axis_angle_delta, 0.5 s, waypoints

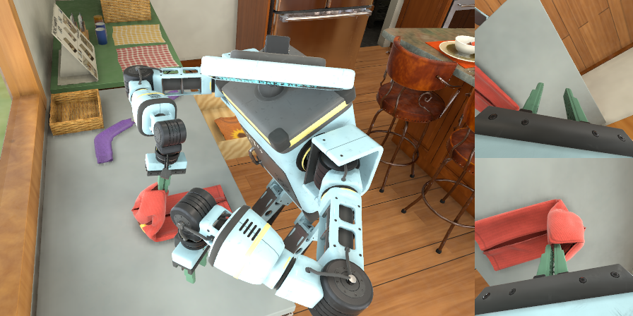R 422 -65 944, 16 -4 -99, 97 -16 17, 4. L 454 264 989, 0 0 -100, 82 58 0, 40. Base. Camera 628 698 1741, -39 -65 -65, -88 48 5

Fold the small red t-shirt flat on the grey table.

right position: -5.4 0.8 -1.2; rotation: -0.17 -0.98 0.00 4.2; gripper: 0.0
left position: 0.0 0.0 0.0
base: 0.0 0.0 0.0
